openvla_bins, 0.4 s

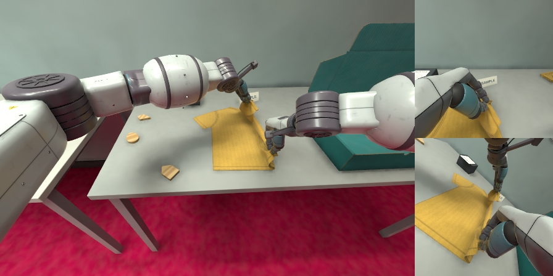R 238 38 583, 14 73 67, -6 -67 74, 0, tips 22 53 151, 29 70 154, 6 66 152. L 186 -180 752, 59 53 60, 15 67 -73, 0, tips 19 -54 151, 30 -69 154, 6 -69 153. Base. Head -5 42. Camera 491, 0 -74 -67

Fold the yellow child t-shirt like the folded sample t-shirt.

136 128 129 128 128 128 0 128 128 128 128 128 128 128 128 128 135 128 128 128 128 128 0 128 128 128 128 128 128 128 128 128 128 136 128 128 128
